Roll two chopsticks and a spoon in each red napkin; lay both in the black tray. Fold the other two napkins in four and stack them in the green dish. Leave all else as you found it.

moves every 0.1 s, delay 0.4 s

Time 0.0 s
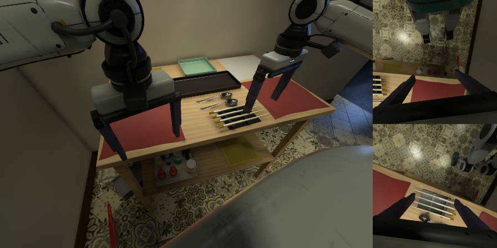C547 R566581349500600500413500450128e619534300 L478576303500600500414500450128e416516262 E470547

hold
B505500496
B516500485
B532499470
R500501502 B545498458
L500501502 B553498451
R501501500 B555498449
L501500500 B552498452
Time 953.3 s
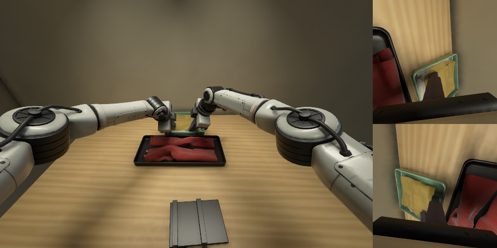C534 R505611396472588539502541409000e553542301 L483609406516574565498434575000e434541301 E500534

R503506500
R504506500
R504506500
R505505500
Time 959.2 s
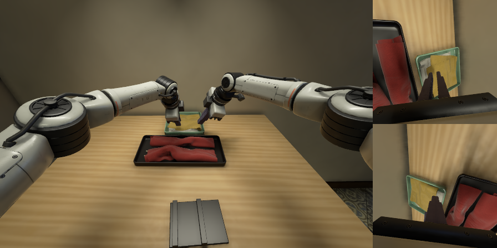C534 R517596394467586539502542409000e572531300 L490600398510587549499451587016e446536300 E500534

hold
R500500500
hold
hold
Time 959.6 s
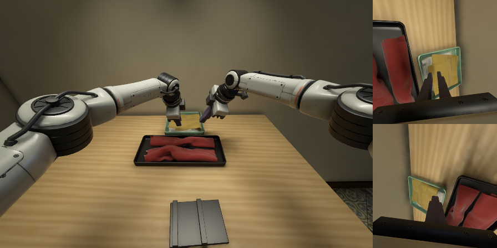C534 R518594393466585539501542409000e573531299 L491599397509588547498453588016e447536300 E500534

hold
R501500500
hold
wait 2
R502499499501500500510e503494499 L501500500
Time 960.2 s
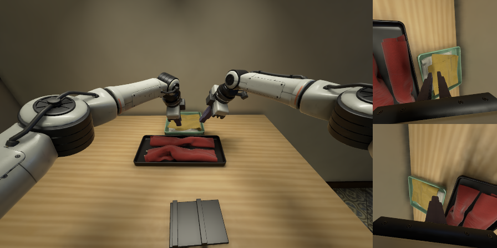C534 R518594394466585539501542409000e574531299 L491599397509588547498453588016e447536300 E500534

R505497498501500500519 L502500500501500500500
R510493498 L505499500502500500500
R514492497501499500535 L506499501503500500503
R515491497 L508500501503500500500
R516490497501500500516 L508500501503499501504
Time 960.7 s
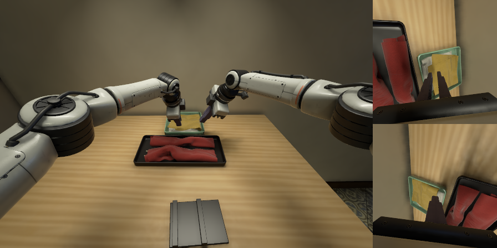C534 R519594393466585540502543410000e575529299 L491599397509588547498453588016e447535300 E500534

R516489497501500500500 L508500500503499501500
R517490497501500501515 L508500500503500500500
R516490497501499501500 L507500501503500500500
R516491497501499500515 L506500501503500501500
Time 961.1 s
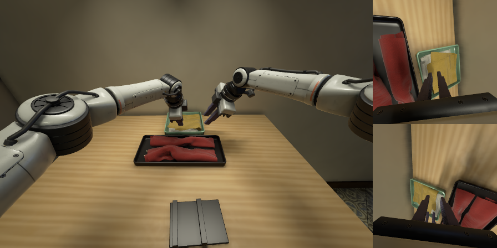C534 R525590392466585541502544410045e582526297 L494599397509586551498449586020e448535300 E500534

R517491497502500500500 L507500500503500501500
R517490496502500500514e515492492 L507501500502500500503
R516490497 L507503500
R514491497500500501505 L506505501
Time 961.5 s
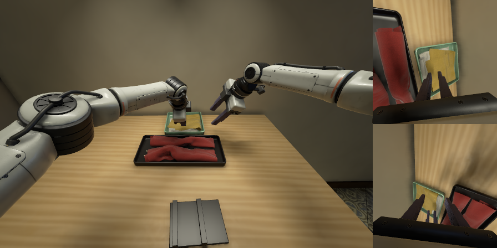C534 R532586391465583542502546411075e589525294 L497599398508584554498445584020e449534300 E500534

R510494498500500501500 L506506501
R507496499501500500500 L506506500
L506505500
L505505500
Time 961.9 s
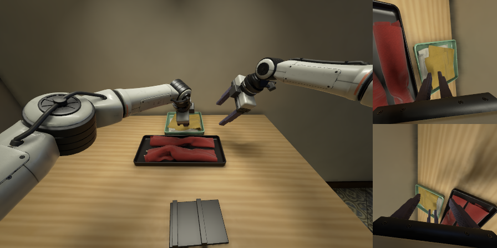C534 R538582390465583544502548412095e593523292 L500599398507582557499443582023e450535300 E500534

R500500500 L505505500
L505505501
L504504501
L503502500
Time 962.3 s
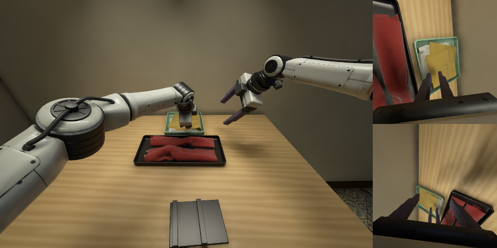C534 R542580389464582545502549413100e596522290 L502602398507582556499444583023e453537300 E500534

hold
hold
hold
R498501501500500500497 L498499501
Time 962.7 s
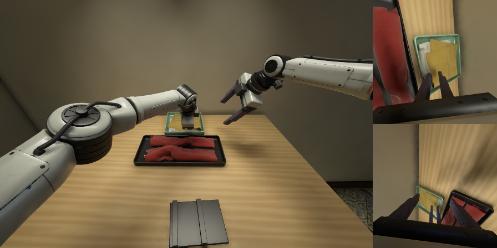C534 R542580389464582545502548413100e596522290 L504604398507582556499444583023e456539299 E500534

R496503501 L496498501500500500494
R492505503 L493497501500500499500
R490506504 L490497500499500498489
R488507504500500500486 L488496501499501498500
R487508504500500500479 L488496501499501499486
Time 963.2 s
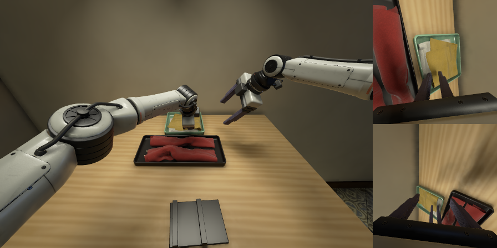C534 R541580389464582545502548413100e596522290 L504604398507582556499444583023e456539299 E500534

R487508505 L488497501499501499500
R488507505501500500493 L488498501499501498500
R487508505 L488500501
R488508505500500500493 L488503501499501499500
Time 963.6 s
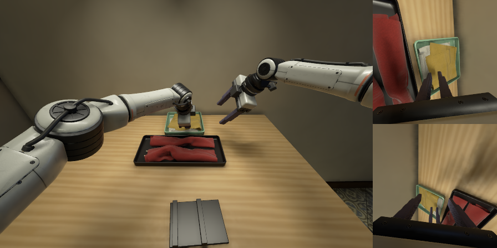C534 R536583391464582544502548412076e592524293 L500602399510582556498444583008e450537300 E500534

R488507505e487502505 L489505501499501499500
R487507504501500500493e489500504 L489506501499501498492
R487508504 L489506501
R488508504500500500492 L490505501499501499500
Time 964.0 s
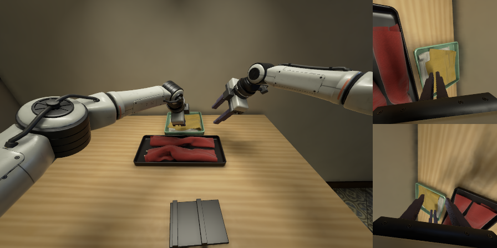C534 R532586393464582545502549413069e588526295 L495602399512583555498445584008e445536301 E500534

R488508505 L493504501
R487507505500500500493 L495503500
R488508504
R488508504501500499500
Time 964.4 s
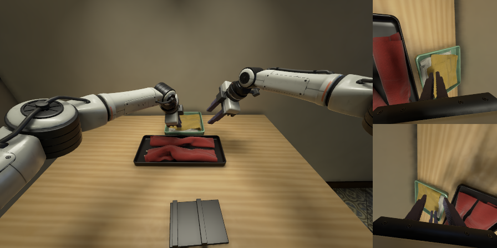C534 R526590394464582545502549413055e583527297 L491604399514583554498446584008e440538301 E500534

R487508504
R487509503
R488509503
R488508503
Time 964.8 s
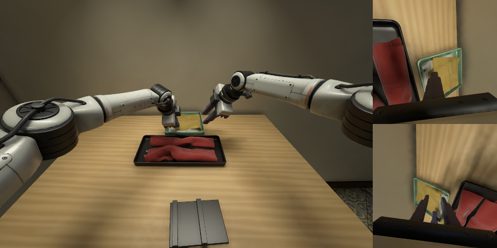C534 R520594397464582545502549413040e576531299 L488605399515584553498447585000e438538301 E500534

R488508502
R487509502 L500500501500500499500
R488509502
R489508502
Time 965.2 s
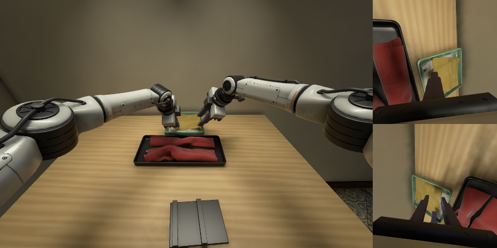C534 R515597398465582546503550413040e570534300 L488605399515584553498447585000e438538301 E500534

R492506502
R495503501
R498502500
hold
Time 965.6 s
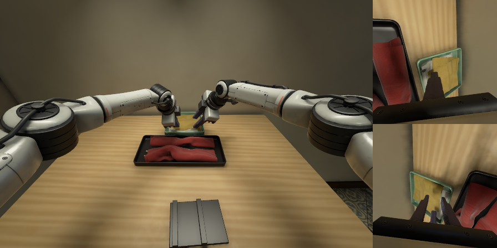C534 R510601399465582546503550413040e566536301 L488605400516583553498447585000e438539301 E500534

hold
R500500500
hold
R500501501
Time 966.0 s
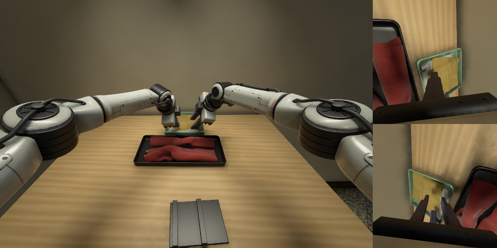C534 R507602399465582546503550413040e564538301 L488605400516583553498447585000e438539301 E500534

R500503501
R500504500
R500503500
R500503501
R500503501
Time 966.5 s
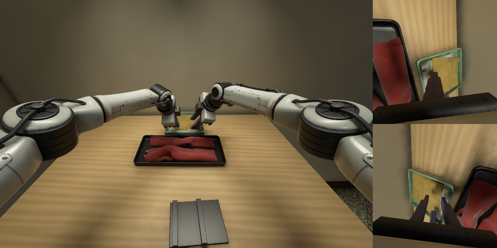C534 R507603399465582546503550413040e563538301 L488605400516583553498447585000e438539301 E500534

R500504500
R500503501
R500503501
R499504500
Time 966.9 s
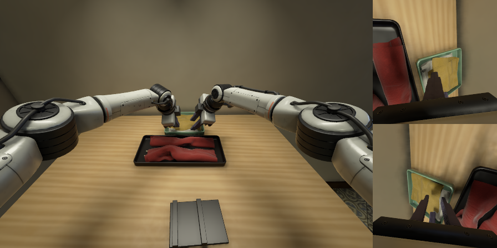C534 R507605400465582546503550413040e563539301 L488605400516583553498447585000e438539301 E500534

R500504500
R500503501
R500503501
R500504501
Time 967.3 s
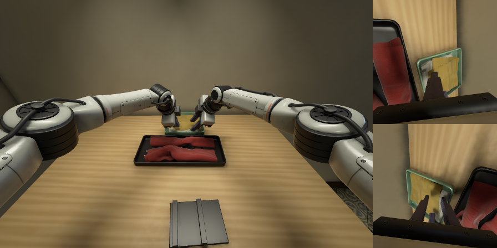C534 R507606400465582546503550413040e562541301 L488605400516583553498447585000e438539301 E500534

R500503501
R500504500
R500506500
R500507500
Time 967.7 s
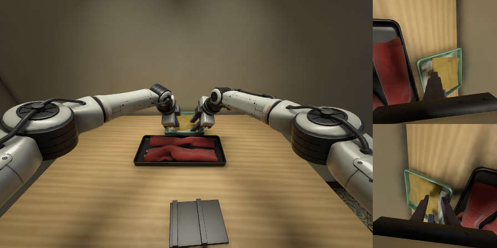C534 R507607400465582546503550413039e561542301 L488605400516583553498447585000e438539301 E500534

R500500500
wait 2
R500501500
hold
R500501500
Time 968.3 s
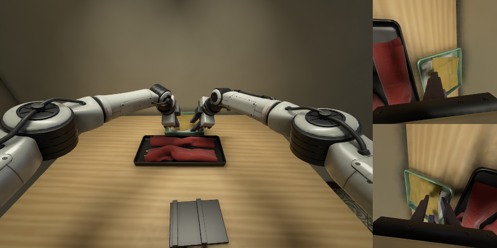C534 R507607400465582546503550413040e561542301 L488605400516583553498447585000e438539301 E500534

hold
R500503500
R500504500
R500505500
hold
R500506500
hold
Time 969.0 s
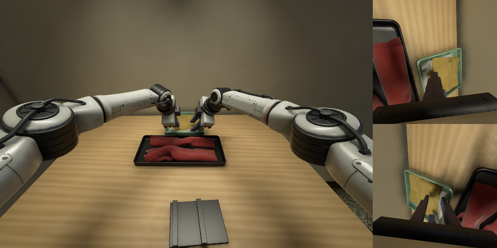C534 R507607400465582546503550413039e561542301 L488605400516583553498447585000e438539301 E500534

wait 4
L500503501
L500504501
L500504501
R500507500 L500504501
L501505501
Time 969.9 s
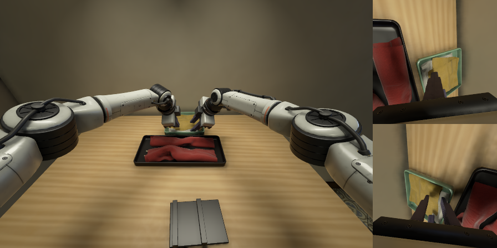C534 R507608400465581546502550413039e561542302 L488605400516583553498447585000e438539301 E500534

R500506500 L501505501
L500504501
R500507500 L500504501
L500504501
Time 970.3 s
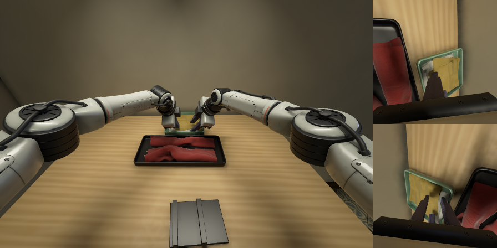C534 R507608401465581546502550413039e561542302 L488607400516583553498447585000e439539301 E500534

L500505501
L500505501
L500504501
L500504501
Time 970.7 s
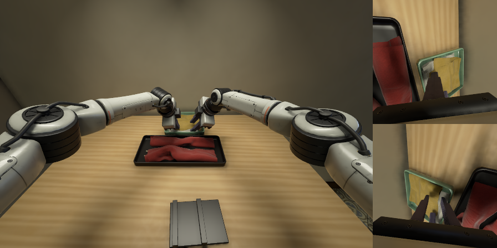C534 R507608401465581546502550413039e561542302 L488608400516583553498447585000e439540301 E500534

L501504501
L501505501
L500505501
L500501501
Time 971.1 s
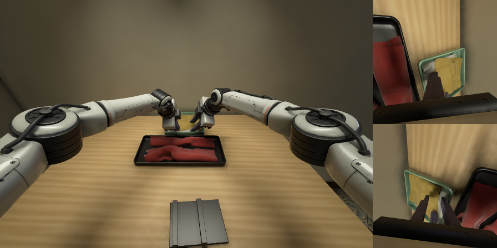C534 R507608400465581546502550413039e561542302 L488610400516583553498447585000e440542301 E500534

L500501500
hold
hold
hold
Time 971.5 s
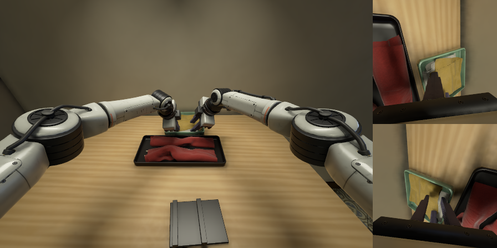C534 R507608401465581546502550413039e561542302 L488610401516583553498446584000e440542301 E500534

hold
hold
L500502501
L500503501
L500504500
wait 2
L499504501
hold
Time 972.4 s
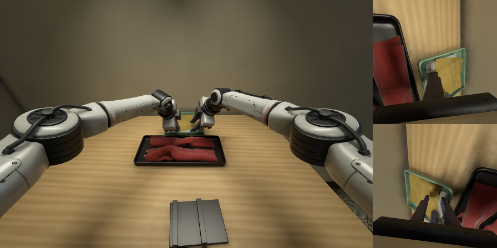C534 R507608401465581546502550413039e561542302 L488610400516583553498446584000e440542301 E500534

L498504501
L497504501
L496504501
L495504502
L494504502
L494504502
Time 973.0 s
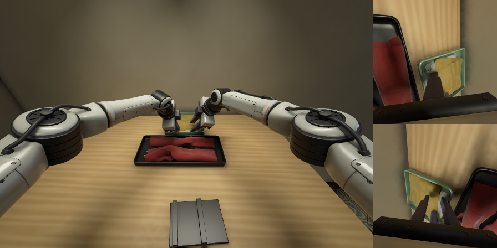C534 R507608401464581546502550413039e561542302 L488610401516583553498446584000e439542301 E500534

L494504502
L494505502
L494504502
L494504502
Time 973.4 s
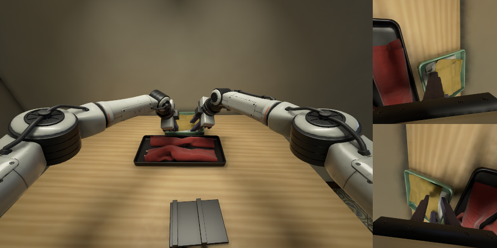C534 R507608401464581546502550413039e561542302 L486610401516583553498446584000e438542301 E500534

R501508500 L494504502
hold
L496505501
hold
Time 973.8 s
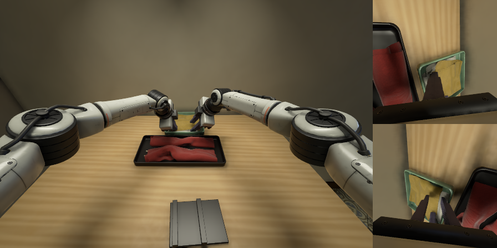C534 R507608401464581546502550414039e561542302 L485610401516583553498446584000e437542301 E500534

hold
hold
hold
hold
L496505501
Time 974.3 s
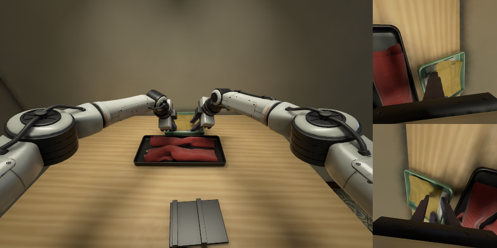C534 R507608401464581546502550414038e561543302 L485610401516583553498446584000e437542301 E500534

hold
L495505502
L494505502
L494505502
L493505502
L492505502
L492505502
L492505502
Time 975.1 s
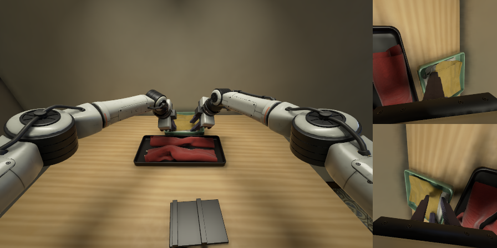C534 R507608401464581546502550414038e561543302 L484610402517583553498446584000e437542301 E500534

L493505502
L494505502
L494505501
L495505501
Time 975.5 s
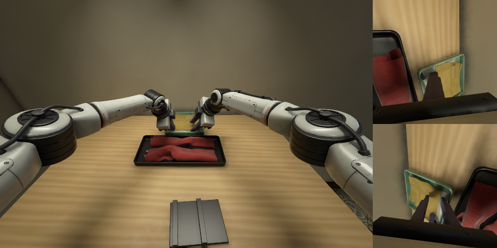C534 R507608401464581546502550414038e561543302 L482610402516583553498446584000e436542301 E500534

hold
L497505501
hold
hold
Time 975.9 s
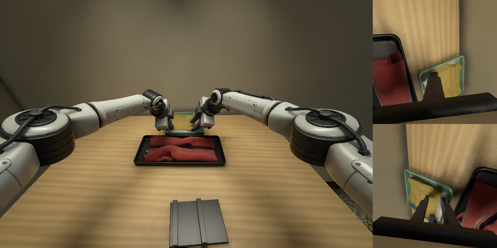C534 R507608401464581546502550414038e561543302 L481610402516583553498446584000e435542301 E500534

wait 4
L499504501
hold
L501505501
L502504501
L503504500
L503505500
L504504500
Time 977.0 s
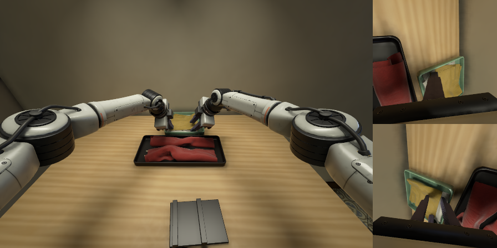C534 R507608401464581546502550414038e561543302 L480610403516583553498446584000e435542301 E500534

L504504500
L504504501
L503505501
L503504500
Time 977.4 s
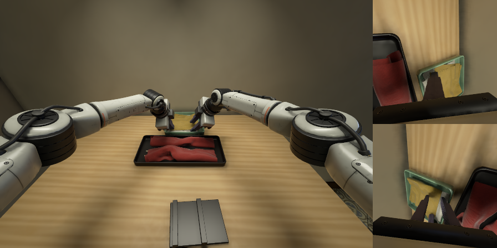C534 R507608401464581546502550414038e561543302 L482610402516583553498446584000e436542301 E500534

hold
L502505500
hold
hold
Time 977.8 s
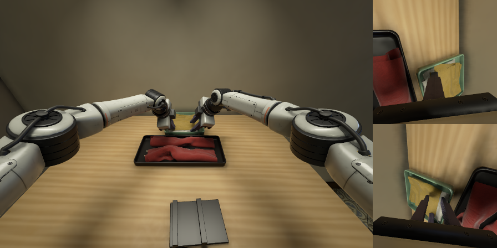C534 R507608401464581546502550414038e561542302 L483610403516583553498446584000e438543301 E500534

hold
L500501500
L501500500
L501497500
L501492499499501500500
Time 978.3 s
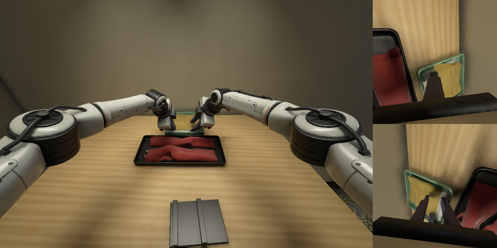C534 R507608401464581546502550414038e561543302 L483610402516583553498446584000e438543301 E500534

L499488499
L500487499
L500488499
L500489499
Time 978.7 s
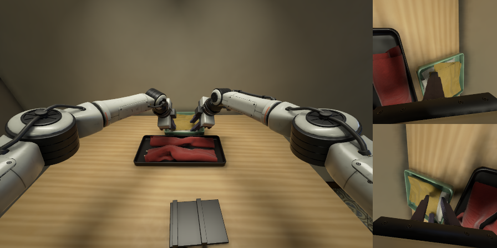C534 R507608401464581546502550413038e561542302 L483608402516584553498447585000e437541301 E500534

L499489499
L500489499
L500493499
L501496500
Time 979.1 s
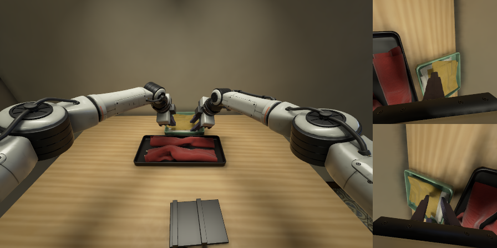C534 R507608401464581546502550413038e561542302 L483603401516584552499447585000e436538301 E500534

hold
hold
L500501501
hold
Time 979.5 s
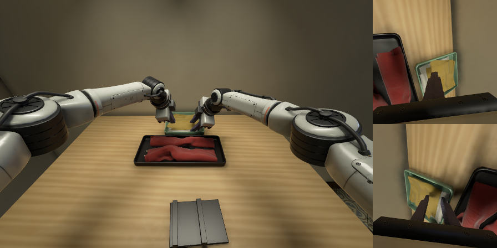C534 R507608401464581546502550413038e561542302 L483599400516584552499447585000e434536301 E500534

hold
hold
hold
L500502501
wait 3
L500503501
L500506502
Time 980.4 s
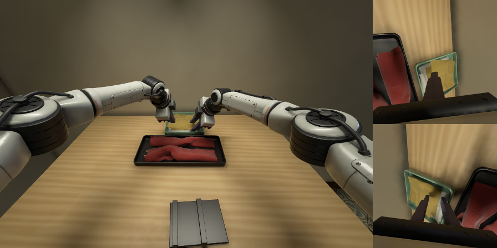C534 R507608401464581546502550413038e561542302 L483599400516584552499447585000e435536301 E500534

L500511502
L501514502
L501515502
L500514502
L500511502500499500500
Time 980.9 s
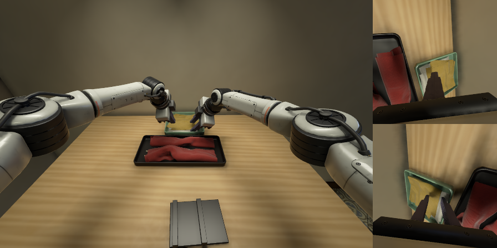C534 R507608401464581546502550413038e561542302 L483600401516584552499447585000e435537301 E500534

L500508502
hold
L500502501
hold
